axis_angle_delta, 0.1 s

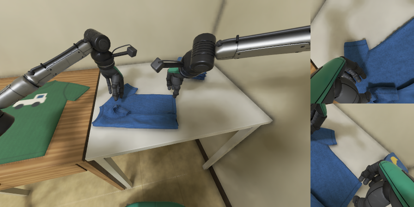R 544 -71 92, -1 0 -100, 98 22 -1, 34, tips 15 22 124, 21 72 126, 4 72 126, -13 72 122, -28 75 110. L 553 161 52, -52 2 -85, -85 4 52, 30, tips 15 -24 125, 21 -69 126, 4 -69 125, -12 -70 122, -27 -72 109. Base. Head 0 34. Camera 185 0 407, 68 0 -74, 0 -100 0

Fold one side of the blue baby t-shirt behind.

right position: 0.0 0.0 0.0; rotation: -0.42 0.89 -0.14 0.1; gripper: 3.4; thumb: 0.0 0.0 0.0; index: 0.0 0.0 0.0; middle: 0.0 0.0 0.0; ring: 0.0 0.0 0.0; little: 0.0 0.0 0.0
left position: 0.9 -0.1 0.9; rotation: -0.07 -1.00 0.00 7.5; gripper: 3.0; thumb: 0.0 0.0 0.0; index: 0.0 0.0 0.0; middle: 0.0 0.0 0.0; ring: 0.0 0.0 0.0; little: 0.0 0.0 0.0
base: 0.0 0.0 0.0
